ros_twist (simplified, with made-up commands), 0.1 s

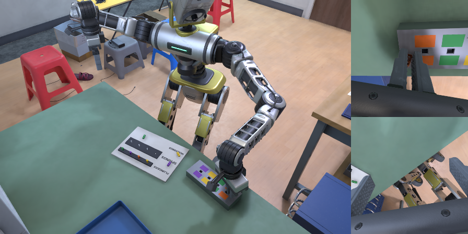R 325 -271 257, 0 0 -100, -68 -74 0, 110. L 520 424 61, -9 11 -99, -55 -83 -5, 8. Base. Camera 1056 518 879, -64 -36 -68, -49 87 -1

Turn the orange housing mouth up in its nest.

right_twist: {linear: {x: 0.000, y: 0.000, z: 0.000}, angular: {x: 0.00, y: 0.00, z: 0.00}}
right_gripper: {position: 0.110}
left_twist: {linear: {x: -0.014, y: 0.001, z: 0.016}, angular: {x: -0.22, y: -0.71, z: 0.10}}
left_gripper: {position: 0.007}
cmd_vel: {linear: {x: 0.000, y: 0.000}, angular: {z: 0.00}}
